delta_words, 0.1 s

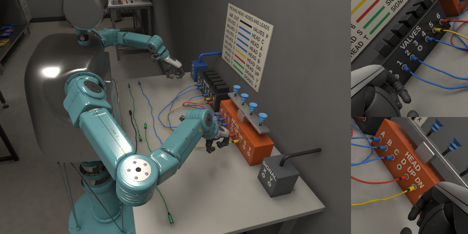R 157 644 655, 1 100 -1, 85 -1 53, 7, tips 17 31 107, 18 62 108, 6 43 74. L -2 643 1217, 0 100 -1, -100 0 -2, 7, tips 18 -31 106, 18 -63 108, 6 -43 74. Base. Camera 716, 0 60 80, 100 0 0

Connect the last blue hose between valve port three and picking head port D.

R right 1 down 2 near 38 cw 8 open 1t500500500i499500500m500500500 L left 17 down 3 away 13 ccw 9 open 1t500500500i500500500m500500500
